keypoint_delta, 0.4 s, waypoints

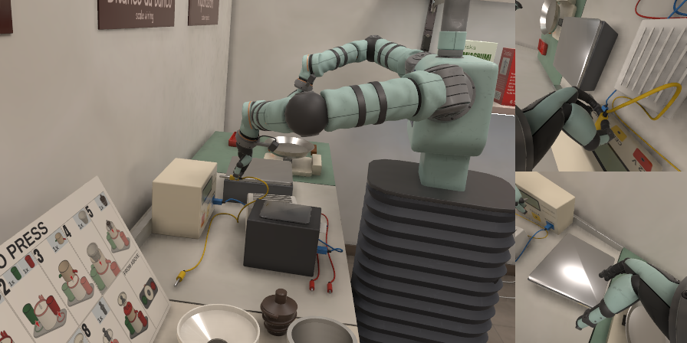R 149 333 1555, 25 93 -28, -92 32 22, 76, tips 13 -6 104, 18 81 107, 3 84 105. L -27 441 1237, -36 88 -32, -8 -37 -93, 3, tips 16 -27 90, 16 -49 91, 6 -38 52. Base. Camera 574, 3 31 95, 100 -8 0

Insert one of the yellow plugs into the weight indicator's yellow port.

R500500500496502501504499499t500501500i500503498m500500500 L493565492494499503493496495t501493498i501508495m500500500 B500500500
